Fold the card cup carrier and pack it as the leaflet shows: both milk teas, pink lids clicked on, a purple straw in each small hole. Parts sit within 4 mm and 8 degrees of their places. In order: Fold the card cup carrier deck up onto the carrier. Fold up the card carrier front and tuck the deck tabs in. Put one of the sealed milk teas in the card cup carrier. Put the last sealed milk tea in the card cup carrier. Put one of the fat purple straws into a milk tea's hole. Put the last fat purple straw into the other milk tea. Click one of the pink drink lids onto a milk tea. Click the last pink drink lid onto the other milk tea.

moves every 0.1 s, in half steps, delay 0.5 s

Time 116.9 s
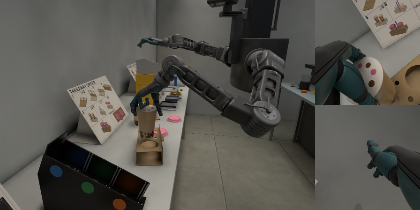C517 R481520611429570503430429502000t554605572i521603625m500588623r486603622e590519679 L491574454500600500599500485088t515508624i524404626m506406626r490457556e587566416

L496516498499498502500
L495536496498498504500
L497556496496500503500
L498564499
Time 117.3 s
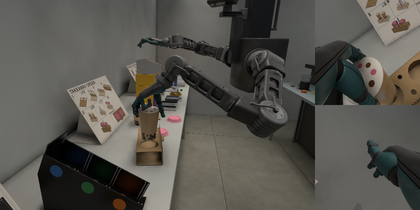C517 R481520611429570503430429502000t554605572i521603625m500588623r486603622e590519679 L493574451500600500599500486088t515508624i524404626m506406626r490457556e591565414

L498568499
L498562499
L498548499
L498534499
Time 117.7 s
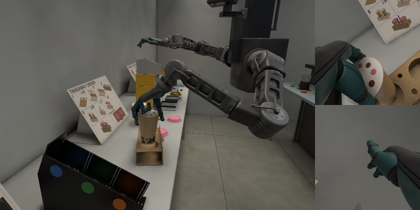C517 R481520611429570503430429502000t554605572i521603625m500588623r486603622e590519679 L493579450499600499599501486088t515508624i524404626m506406626r490457556e593566414

L498524499
L500516500
L500510500
hold
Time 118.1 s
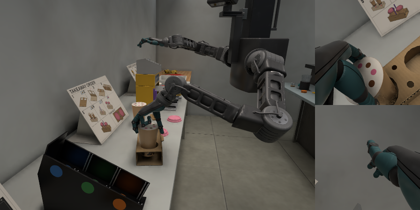C517 R481520611429571503430429502000t554605572i521603625m500588623r486603622e590519679 L492592450498600499599501486088t515508624i524404626m506406626r490457556e597570415

hold
L502512501t500489502i499507501m500505500
Lt499500500i500500501m500500501
Lt500502499i500498500m500498500
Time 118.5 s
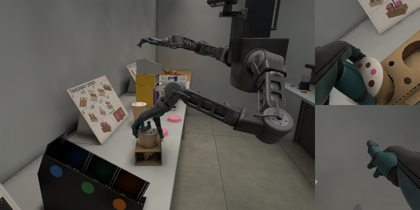C517 R481519610429570503430429502000t554605572i521603625m500588623r486603622e590519679 L492596450498600499599502486088t515508624i524404626m506406626r490457556e599572415

L503510499500500500500t500504499i500496500m500495500
Li500493498m500488499r500501502
Lt501502499i499493498r500502506
Li499495499r500502508
Lt500501500r500502507
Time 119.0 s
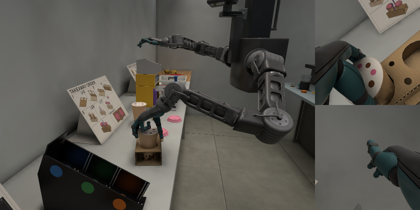C517 R481520610429570503430429502000t554605572i521603625m500588623r486603622e590519679 L492597450498600499599502486090t515509624i524402626m506406626r490457556e599572415

Li499499500r500501505
Li499502500
hold
Li500503500
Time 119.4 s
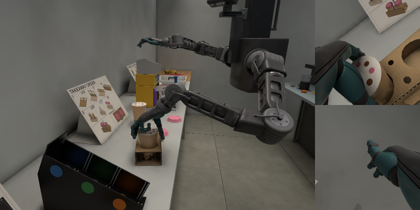C517 R481519611429570503430429502000t554605572i521603625m500588623r486603622e590519679 L492598450498600499599502486096t515512623i524394624m506395625r490458559e599572415

Li500502501
Li500502501
Li500503502
Li500501501
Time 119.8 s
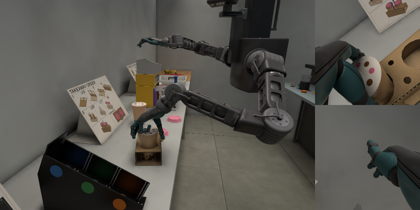C517 R481519611429570503430429502000t554605572i521603625m500588623r486603622e590519679 L492598450498600499599502486096t515513623i523392623m506394625r490460565e599572415

L502490501
L502474501t500499500i500503501
L500450504
L498428514
L493430543i500499500
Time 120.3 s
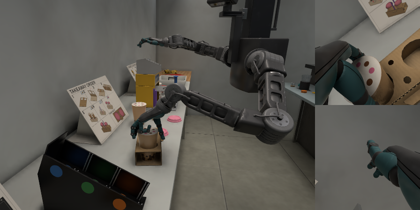C517 R481519611429570503430429502000t554605572i521603625m500588623r486603622e590519679 L492598450498600499599502486096t515513623i523393624m506394625r490460566e599572415

L486454586501502498500
L479480620501504498500
L476490635501504498500
L477494637500504500500
